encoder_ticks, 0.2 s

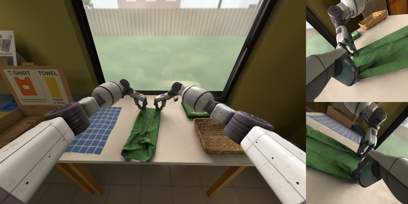R joints 98 23 -70 55 103 -59 -56, 926 -49 24, 3 11 -99, 28 95 11, 0, tips 20 46 154, 32 62 155, 6 63 155. L joints 103 18 -74 37 115 -72 -79, 940 95 24, 0 -11 -99, -6 99 -11, 0, tips 19 -46 153, 26 -64 155, 6 -61 153. Torso joints 412. Base. Head 0 35. Camera 232 0 581, 82 0 -57, 0 -100 0
3164,2313,1253,2668,3217,1372,1410,0,20,46,154,32,62,155,6,63,155,3218,2258,1201,2466,3358,1233,1148,0,19,-46,153,26,-64,155,6,-61,153,412,0,0,2048,2048,2445

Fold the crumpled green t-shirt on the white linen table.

3164,2310,1254,2664,3218,1372,1407,0,24,76,143,28,43,146,7,54,150,3217,2253,1202,2456,3358,1233,1144,0,24,-74,143,29,-43,146,7,-54,150,412,0,0,2048,2047,2445
